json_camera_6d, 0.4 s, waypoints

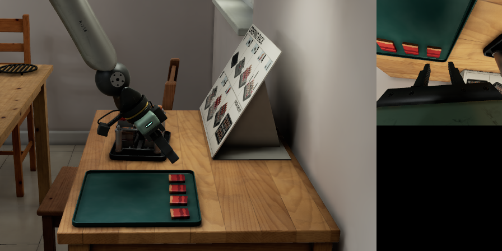R -43 67 1383, 55 76 35, -29 -22 93, 41. Base. Camera 564, 2 -95 -31
{"arm": {"position": [-0.043, 0.067, 1.383], "rotation": [-0.783, 0.615, -0.096, -0.286, -0.219, 0.933], "gripper": 0.041}, "base": [0.000, 0.000, 0.000]}

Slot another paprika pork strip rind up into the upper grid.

{"arm": {"position": [-0.041, 0.098, 1.379], "rotation": [-0.721, 0.669, 0.182, -0.055, -0.317, 0.947], "gripper": 0.041}, "base": [0.000, 0.000, 0.000]}
